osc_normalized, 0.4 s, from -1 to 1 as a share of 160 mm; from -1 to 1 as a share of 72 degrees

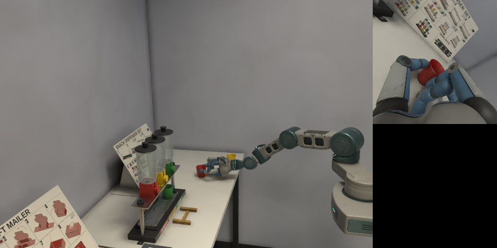R 805 -352 49, 98 -1 -19, 0 -100 1, 48, tips 0 -34 158, -11 0 122, 0 33 159, 24 0 96. Base. Camera 365 1473 851, 27 -92 -28, -96 -27 -4

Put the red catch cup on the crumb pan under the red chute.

[-0.011, 0.119, 0.166, 0.000, 0.000, 0.000, 0.60, 0.000, 0.020, -0.008, 0.000, 0.000, 0.000, 0.000, 0.000, 0.000, 0.000, 0.000, 0.000, 0.000, 0.000, 0.000]
